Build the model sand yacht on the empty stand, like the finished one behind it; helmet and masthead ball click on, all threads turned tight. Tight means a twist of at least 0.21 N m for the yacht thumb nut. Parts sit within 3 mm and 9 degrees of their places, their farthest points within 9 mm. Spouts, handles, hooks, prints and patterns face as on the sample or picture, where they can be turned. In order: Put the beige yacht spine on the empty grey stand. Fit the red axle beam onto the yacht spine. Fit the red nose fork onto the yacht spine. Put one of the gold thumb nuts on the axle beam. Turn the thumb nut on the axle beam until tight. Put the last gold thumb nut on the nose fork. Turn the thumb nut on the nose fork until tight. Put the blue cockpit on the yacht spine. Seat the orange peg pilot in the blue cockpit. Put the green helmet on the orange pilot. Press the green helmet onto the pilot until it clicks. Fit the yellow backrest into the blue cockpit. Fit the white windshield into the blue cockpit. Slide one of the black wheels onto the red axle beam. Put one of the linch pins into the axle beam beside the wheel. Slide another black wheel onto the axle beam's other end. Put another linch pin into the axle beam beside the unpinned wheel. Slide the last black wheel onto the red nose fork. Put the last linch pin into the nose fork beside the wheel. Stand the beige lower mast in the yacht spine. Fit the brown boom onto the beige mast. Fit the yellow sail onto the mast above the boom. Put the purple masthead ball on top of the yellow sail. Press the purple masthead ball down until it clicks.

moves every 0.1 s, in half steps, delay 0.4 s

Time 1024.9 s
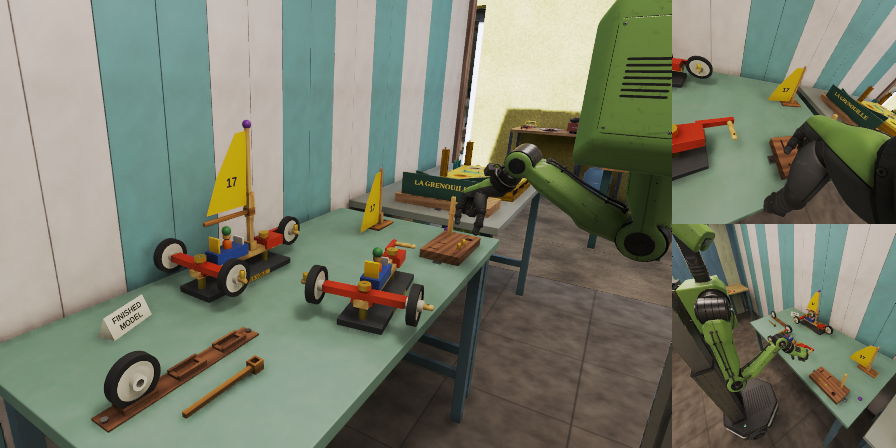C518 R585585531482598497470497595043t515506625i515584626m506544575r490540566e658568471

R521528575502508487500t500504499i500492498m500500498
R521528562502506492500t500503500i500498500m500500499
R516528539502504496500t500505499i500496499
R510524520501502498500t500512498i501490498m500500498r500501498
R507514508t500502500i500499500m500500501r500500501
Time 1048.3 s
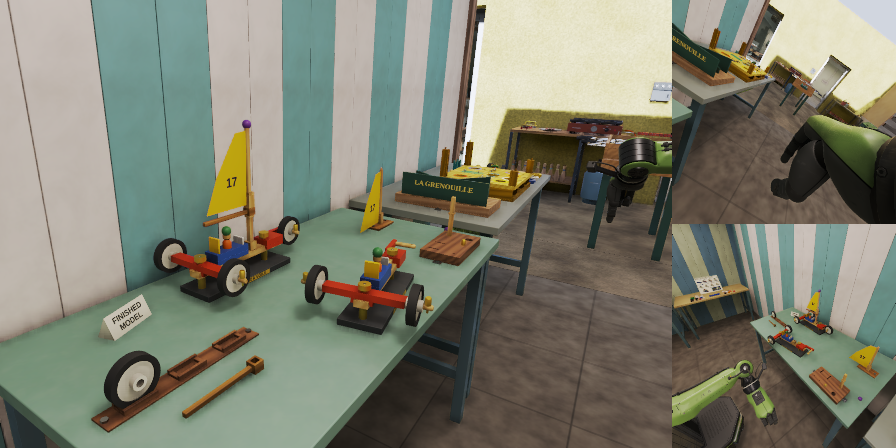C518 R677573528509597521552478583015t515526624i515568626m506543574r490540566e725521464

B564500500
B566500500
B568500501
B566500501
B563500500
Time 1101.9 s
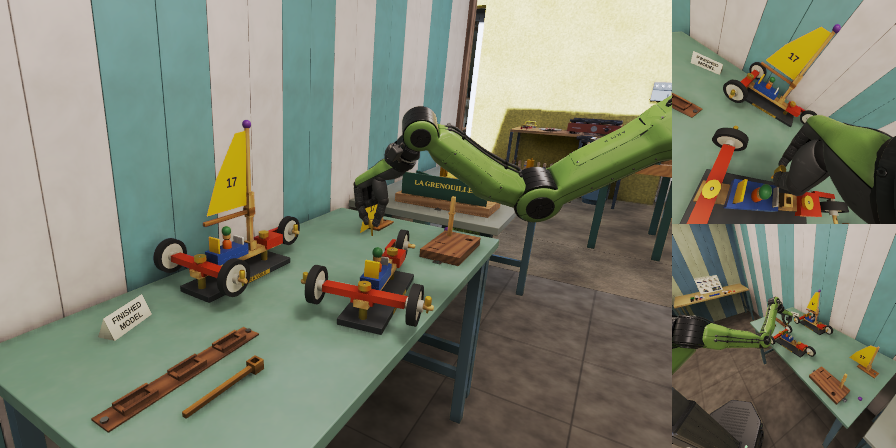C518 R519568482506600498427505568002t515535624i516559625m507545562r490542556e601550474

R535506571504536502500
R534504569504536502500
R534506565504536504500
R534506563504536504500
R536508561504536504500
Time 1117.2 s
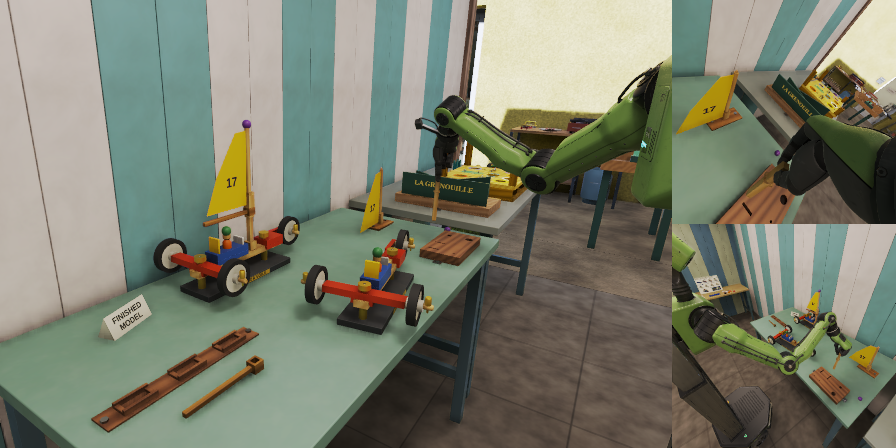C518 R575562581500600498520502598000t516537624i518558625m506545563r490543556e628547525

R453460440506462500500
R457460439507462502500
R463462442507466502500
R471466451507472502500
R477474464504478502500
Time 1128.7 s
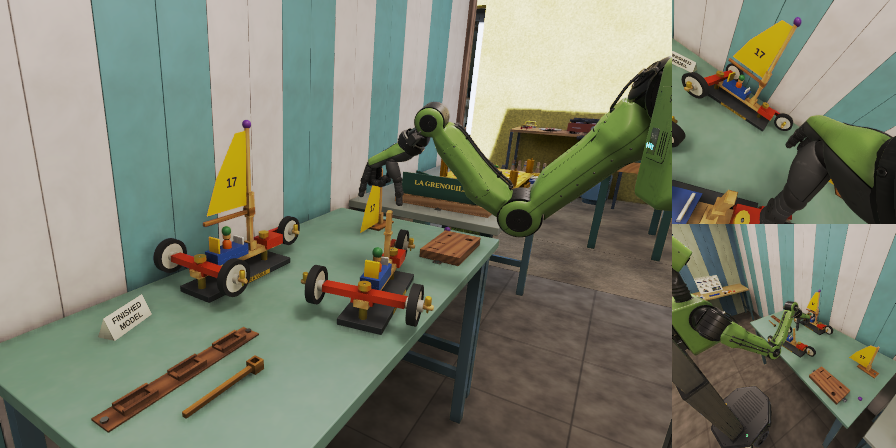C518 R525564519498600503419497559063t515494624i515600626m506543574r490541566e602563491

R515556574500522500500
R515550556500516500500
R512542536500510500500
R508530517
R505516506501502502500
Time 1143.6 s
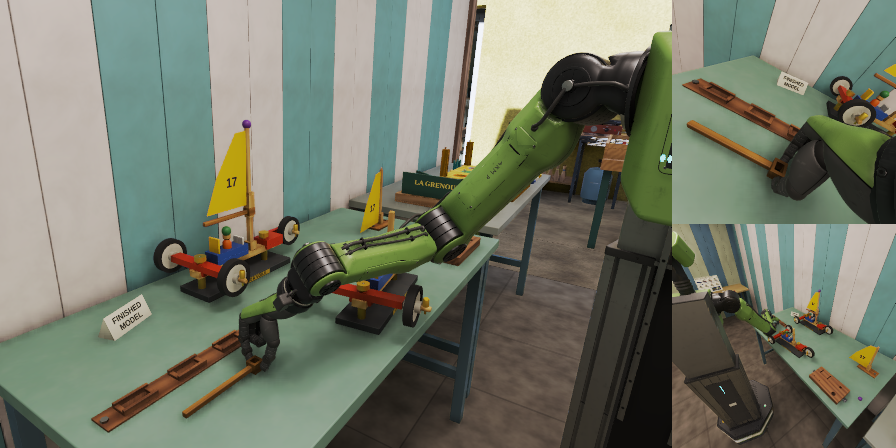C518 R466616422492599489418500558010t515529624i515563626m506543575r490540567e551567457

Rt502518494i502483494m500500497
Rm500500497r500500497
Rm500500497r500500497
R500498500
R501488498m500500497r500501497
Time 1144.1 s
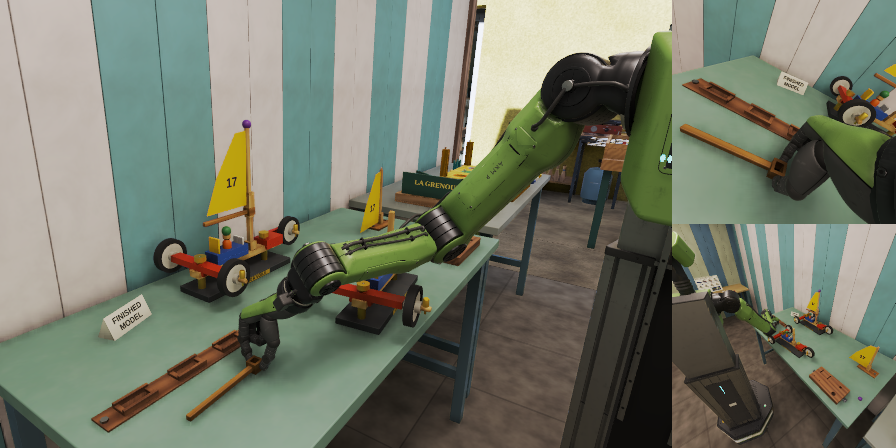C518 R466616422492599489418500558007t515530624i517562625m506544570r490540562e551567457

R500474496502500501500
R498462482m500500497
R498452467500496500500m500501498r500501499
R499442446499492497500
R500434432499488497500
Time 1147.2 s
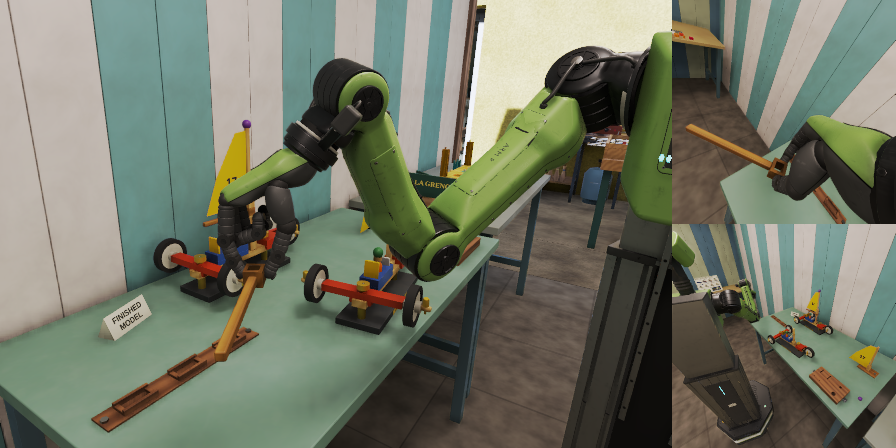C518 R476548370501598482400502504008t515531624i516562625m507545563r490542556e534556412

B487501440
B486501435
B485501430
R502500500 B484501425
B483501421
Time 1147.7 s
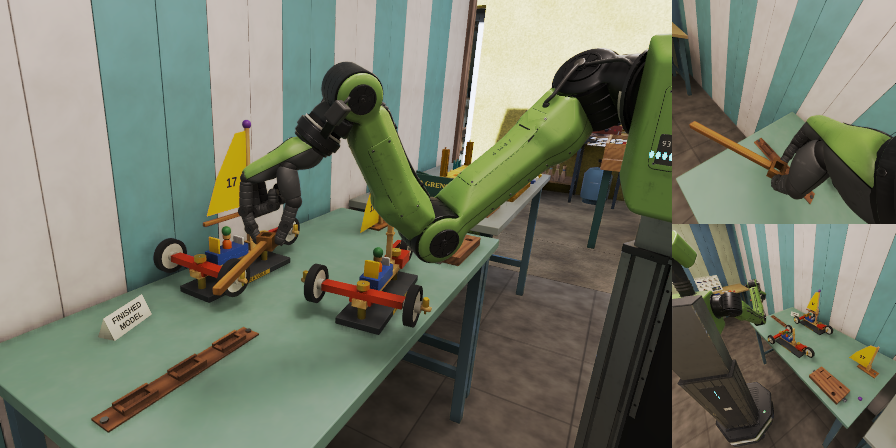C518 R476548401498598482402502521008t516531624i516562625m507545562r490543555e539556431

B482501418
B482501416
B482501415
R500498500 B481502414
B481502415
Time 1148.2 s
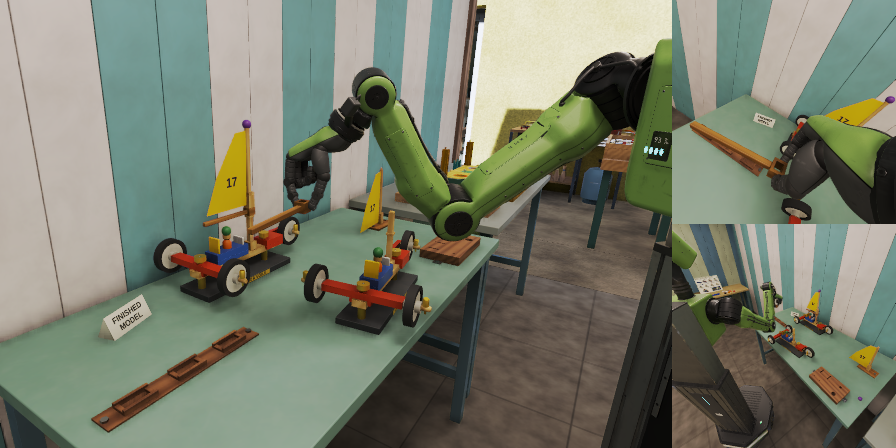C518 R487548448493598483411502546008t516531624i516562625m507545562r490543555e555556459

B482502417
B483501420
B483501421
B484501424
B485501428
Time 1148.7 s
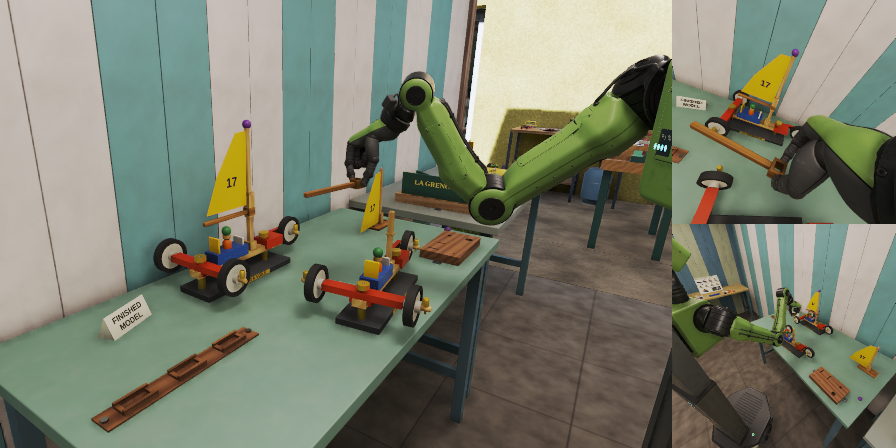C518 R515548497488598486430502572008t516531624i516562625m507545562r490543555e583556486

B485501433
B486501440
B488501446
R499500499 B490501452
B492501459
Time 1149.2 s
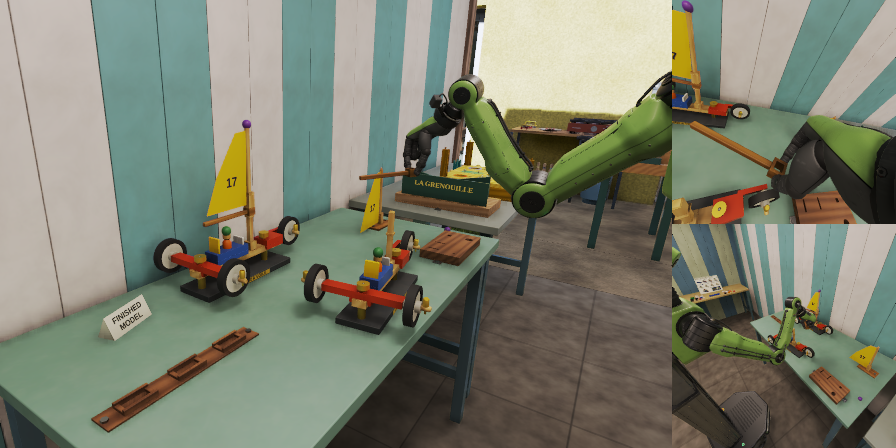C518 R551548531485598490453502588008t516531624i516562625m507545562r490543555e614556502

B493501468
R498500499 B495501475
R498500499 B496501483
R497500498t501518494 B498501491
hold
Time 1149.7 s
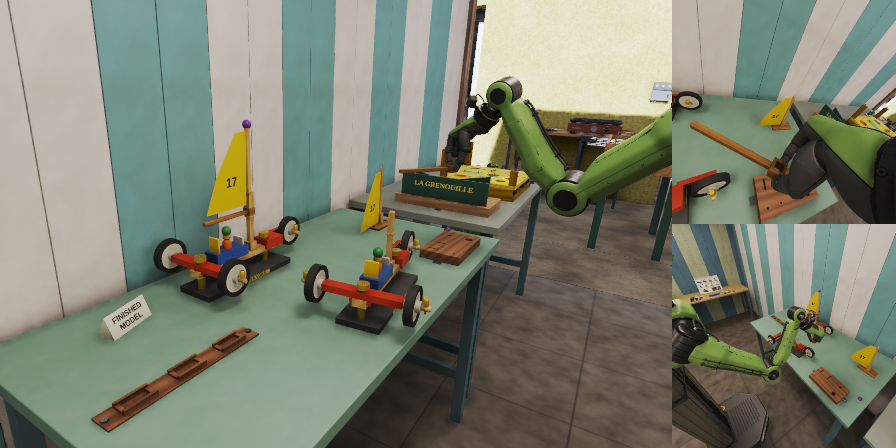C518 R579548547483598493469502595008t516531624i516562625m507545562r490543555e637556507

hold
hold
hold
R498500499500500500500 B500500500
R482504491497494500500
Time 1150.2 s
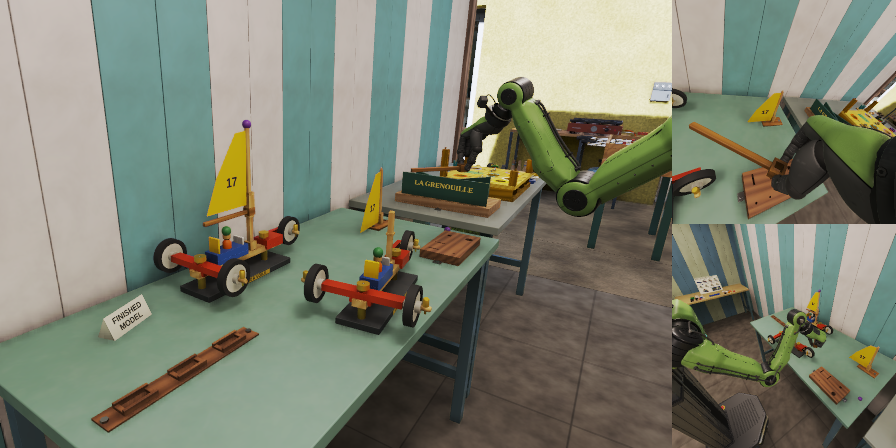C518 R586548550483598493473502596008t516531624i516562625m507545562r490543555e644556508

R462508481497486500500
R443512470496478499500
R430514457496472499500
R421514446497466500500
R414514438497462500500
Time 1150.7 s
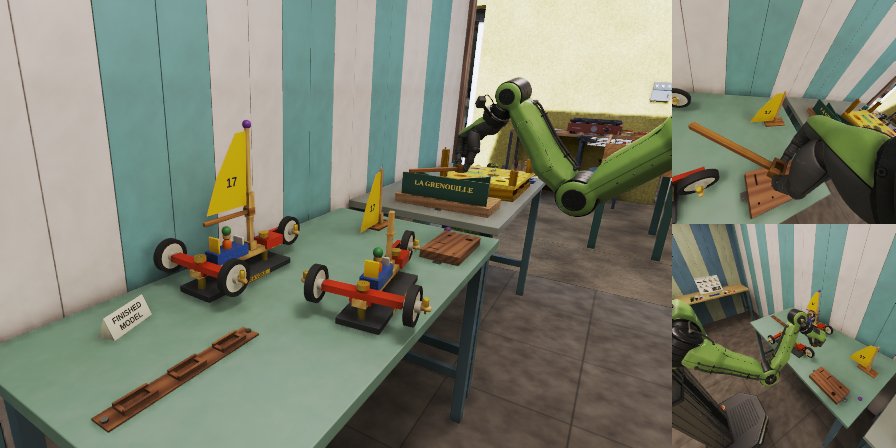C518 R583549549483598492470503595008t516531624i516562625m507545562r490543555e643556507

R412512431499462502500
R415510426499462502500
R419510422500462503500
R420508420501462506500
R422510417501464506500
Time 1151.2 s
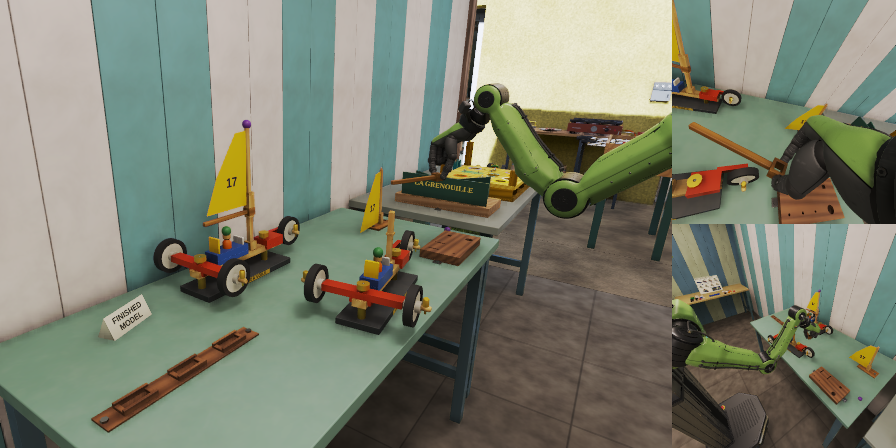C518 R564553536487598484444506583008t516531624i516562625m507545562r490543555e631555498

R426514415501464506500
R437518420502468504500
R449520432501474506500
R464522448501482506500
R478522466500490503500
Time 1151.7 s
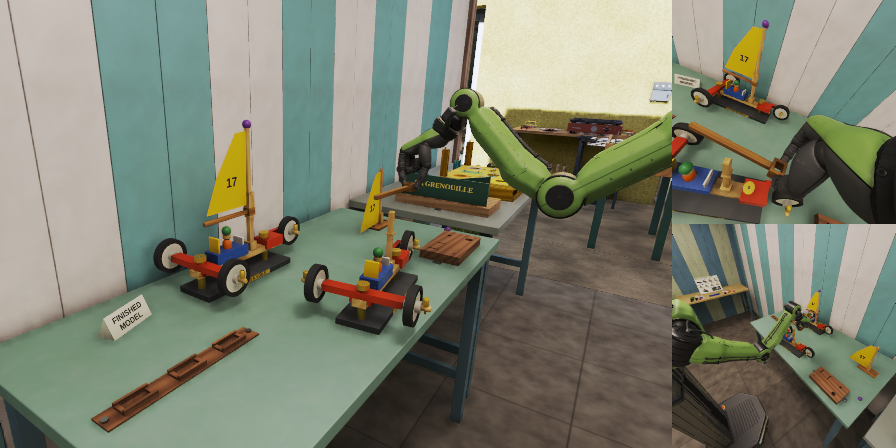C518 R543555515491598481419504559008t516531624i516562625m507545562r490543555e619552484

R490514483499496502500
hold
hold
hold
R500500500
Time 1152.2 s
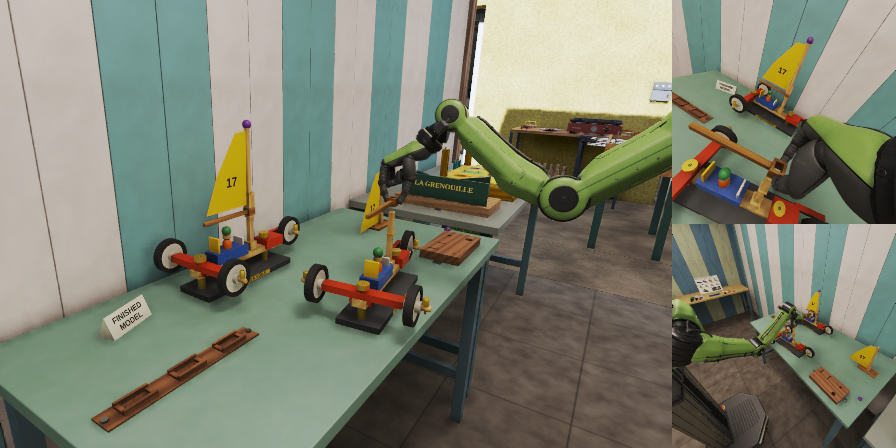C518 R532561501491598480410501543008t516531624i516562625m507545562r490543555e615551474

hold
R500504500501498498500
R500510500503496500500
R500512500503496500500
R501512498
R500510500
R500510500
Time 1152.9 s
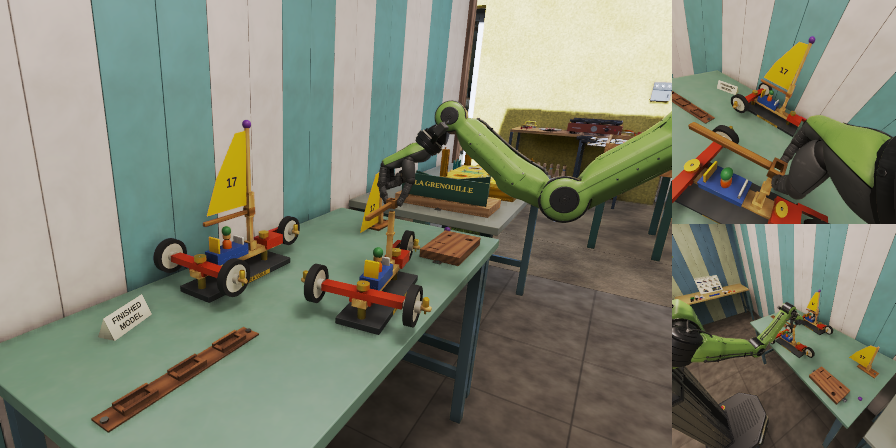C518 R532561501492598480410501543008t516531624i516562625m507545562r490543555e615551473

R500510500
R500512500
R500512500
R500512500
R500510500
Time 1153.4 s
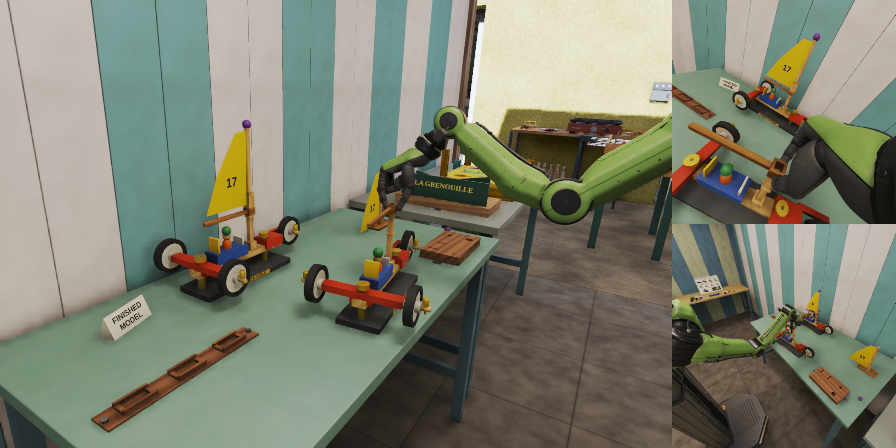C518 R532564501492598481409500541008t516531624i516562625m507545562r490543555e616552472

R500510500
R500512500
R500512500
R500510500
R500510500
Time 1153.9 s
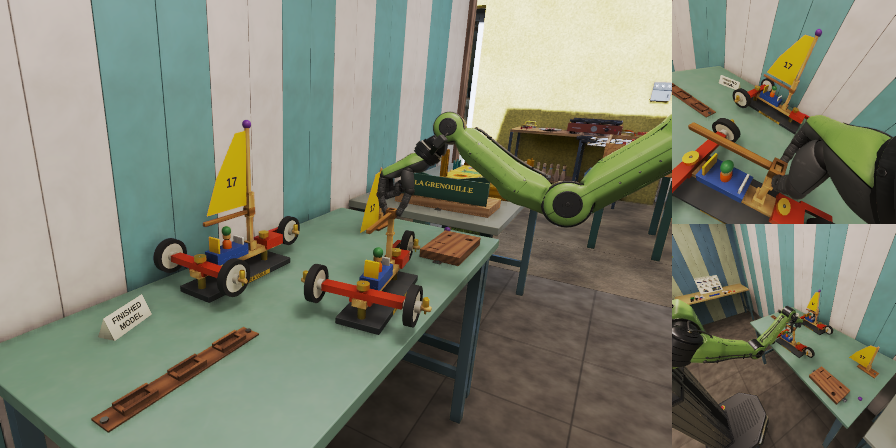C518 R532567501492598482409500541008t516531624i516562625m507545562r490543555e617553472

R500512500
R501512498500500500500
R501510498
R500510500
R500510500
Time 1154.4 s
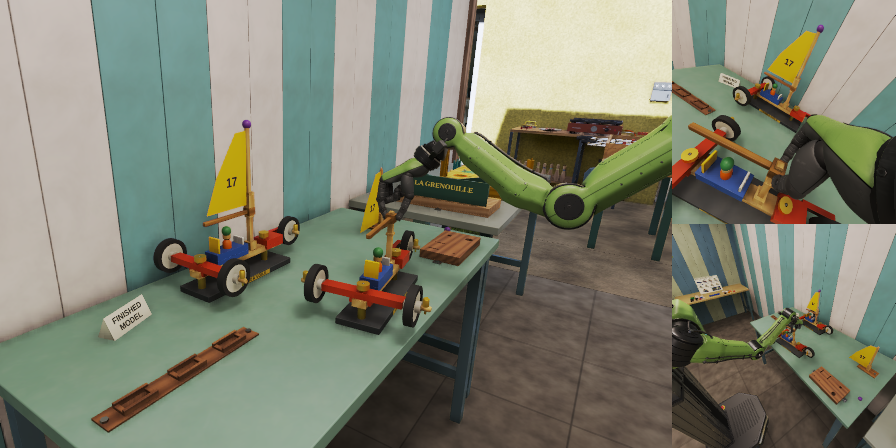C518 R532570501492598482409500541008t516531624i516562625m507545562r490543555e617554472

R500512500
R500512500
R500512500
R500510500
R500510500
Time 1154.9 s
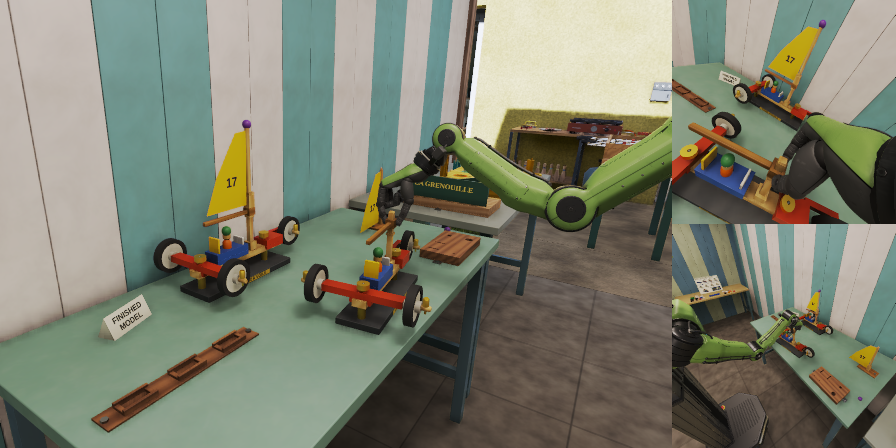C518 R532573501492598482409500542008t516531624i516562625m507545562r490543555e618556471

R500508500
hold
hold
Rt501512496i502489496
Rt500503499i500497499
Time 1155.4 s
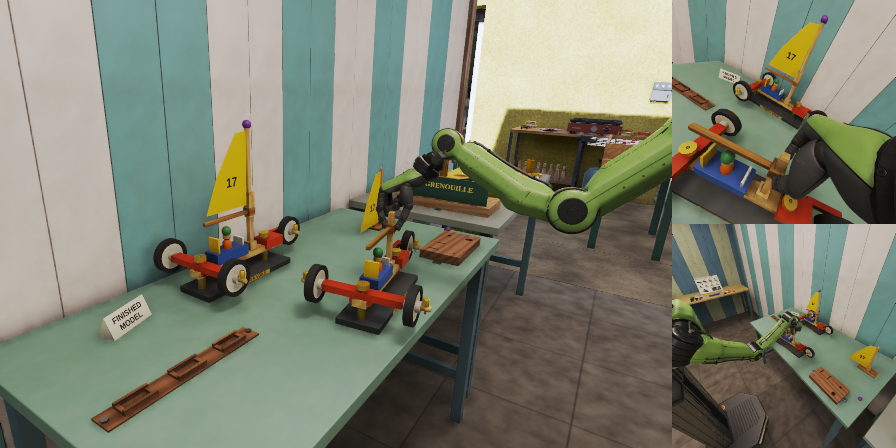C518 R532576501492598482409500542008t516531624i516562625m507545562r490543555e619556471

Rt500499500i500501500
Rt500498500i500502500
Rt500497500i500503500
Rt500495500i500505500m500500501r500499501
Rt500493500i500507500m500499506r500499505
Rr500499506
Rt499497500m500500506r500499506
Ri499502500m500500506r500499505
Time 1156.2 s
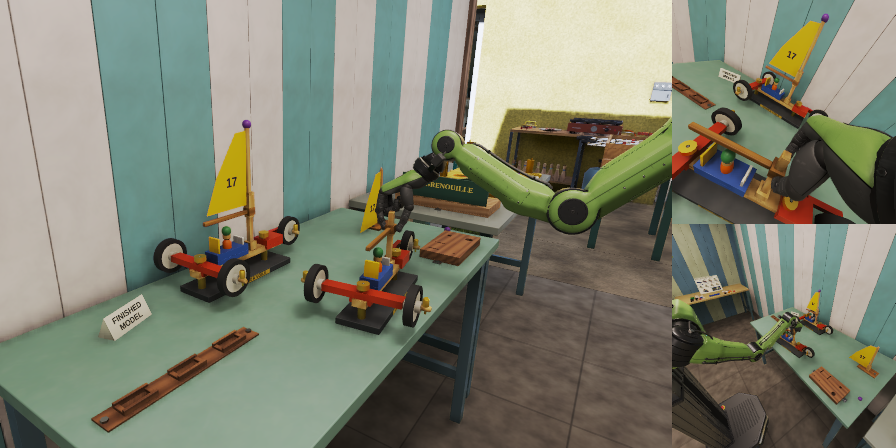C518 R532577501492598482409501542012t516528624i516565625m507545562r490543555e619557471

Rm500500505r500499504
Rr500499503
Rm500500502
hold
hold
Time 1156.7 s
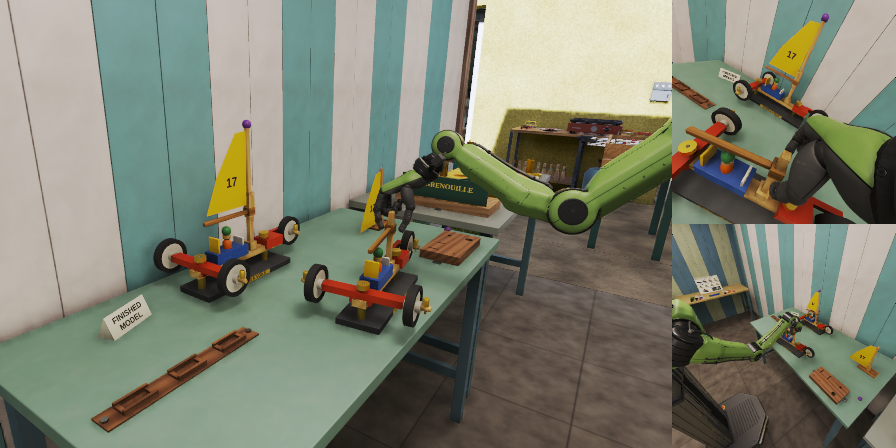C518 R532577501492598482409501542022t515521624i515572625m507544570r490541563e619557471

R502484504500500500500
R502466507
R500442503
R497428500
R491426526504500498500
R487440558511502496500
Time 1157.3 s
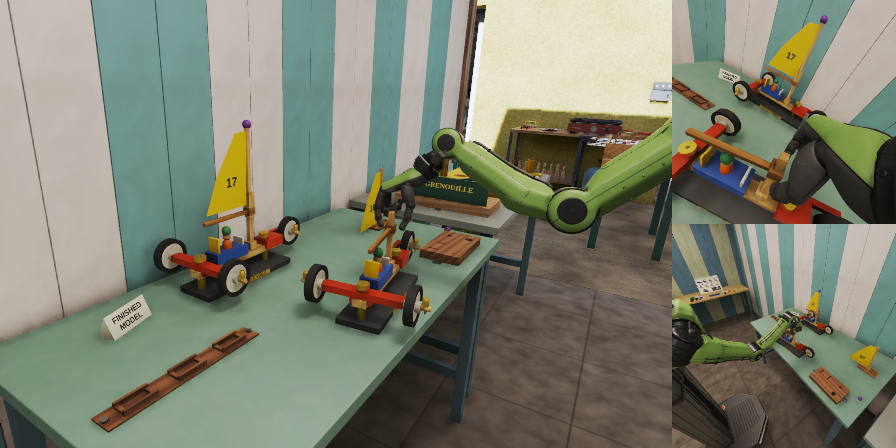C518 R532575502492598482409500542022t515521624i515573625m507543574r490540566e619556471

R488464583514504495500
R491482598515506494500
R496492605515508494500
R502496604514508495500
R506498605514508495500
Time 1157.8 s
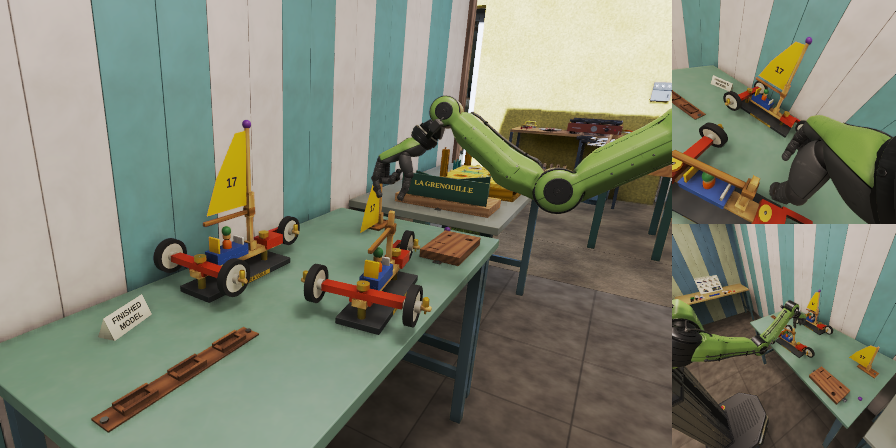C518 R531558510494599487409500542022t515521624i515573625m507543574r490540566e613548477

R512498601512508497500
R516498592510508497500
R518500579508508496500
R516498559507506498500
R512498541
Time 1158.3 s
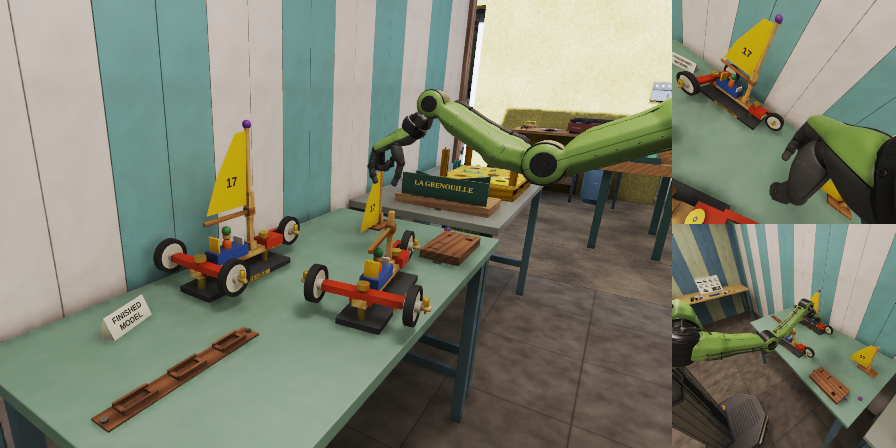C518 R530557534498600498412500548022t515521624i515573625m507543574r490540566e612536493

R506500522503502500500
hold
hold
hold
Rt500499501i500501501
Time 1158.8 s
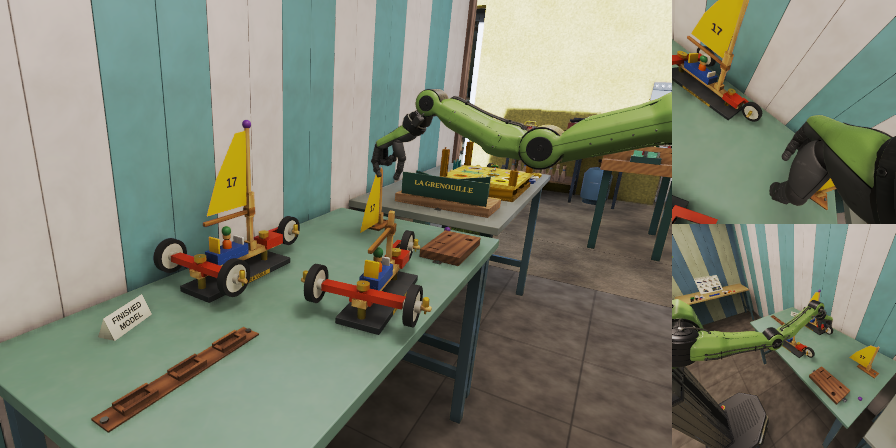C518 R534556554501600505415499553022t515521624i515573625m507543574r490540566e614529502

Rt500492502i501510502m499501512
Rt500480502i504519502m498513534
Rt500473499i507526499m497537546
Rt500476497i506520498m500554536
Rt500485497i505513497m502545516
Rm502527502
Rm501513500
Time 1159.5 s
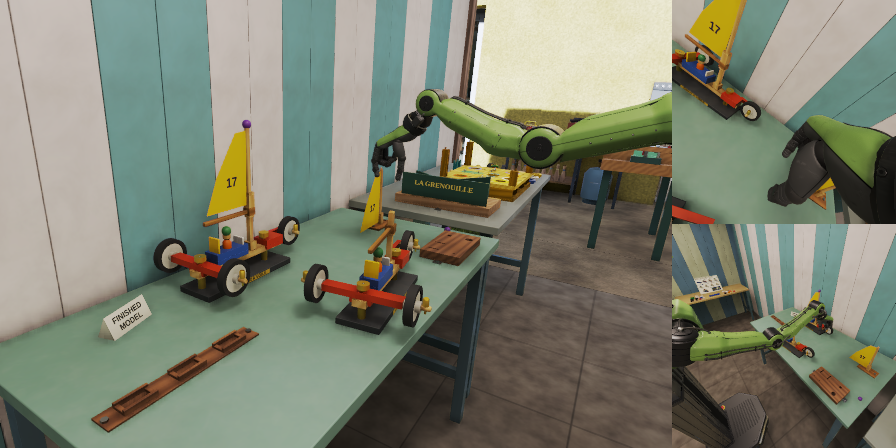C518 R534557554501600505415498553037t515512626i516583627m506544589r490540566e614528502

Ri501504499
hold
hold
hold
hold
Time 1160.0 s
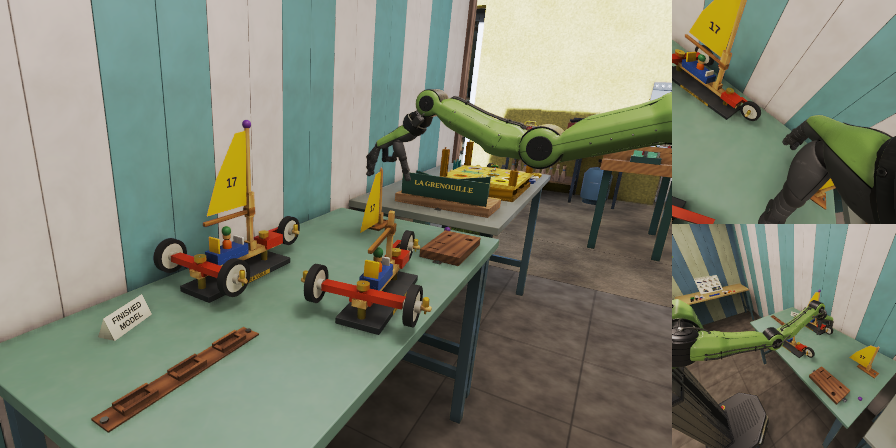C518 R534557554501600505415498553096t515488623i523601626m506603625r490540566e614528502

B507500495
B518500488
B531499478
R495508506 B542499470
B552498463
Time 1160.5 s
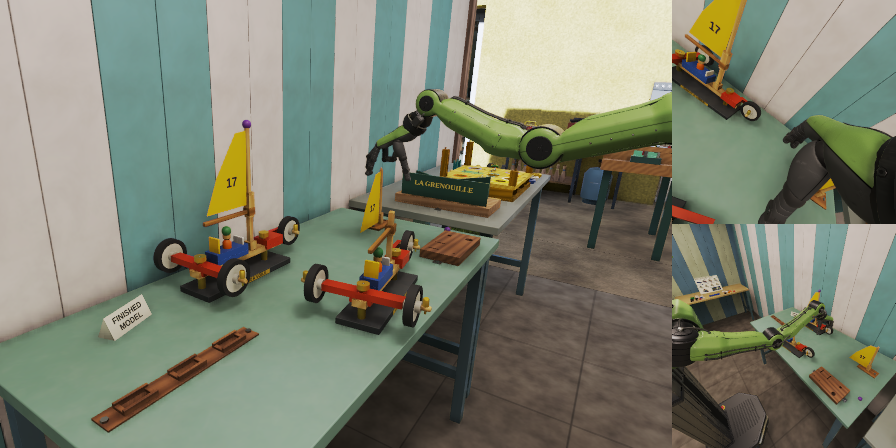C518 R534556554501600505415498553096t515488623i524605625m506606625r490540566e614528502

R501502503 B559498459
B564497456
B566497456
B565497456
B560498460
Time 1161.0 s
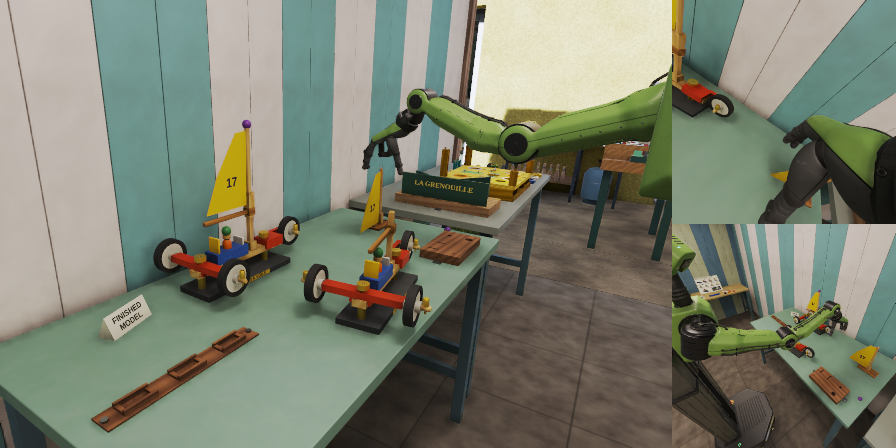C518 R533556579502600505421498561096t515488623i524605625m506606625r490540566e608529517

B553498464
B544498469
B534499476
B522499486
R499496496 B510499495
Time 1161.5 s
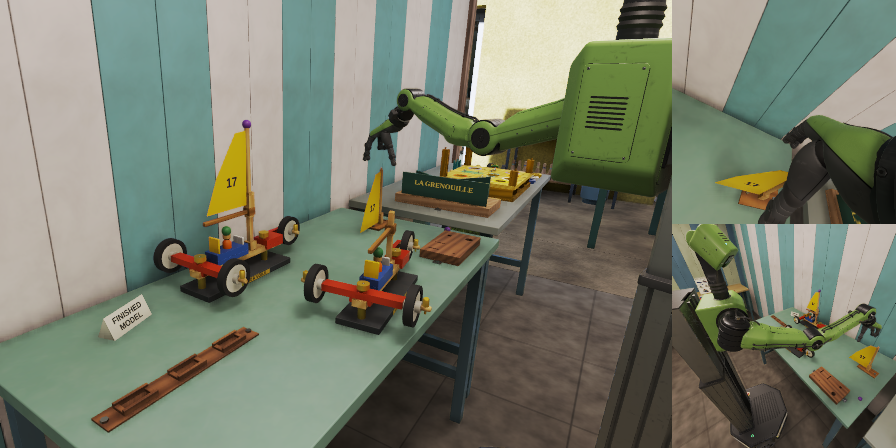C518 R534557619503600504432499573096t515488623i524605625m506606625r490540566e599529546

hold
hold
hold
hold
hold
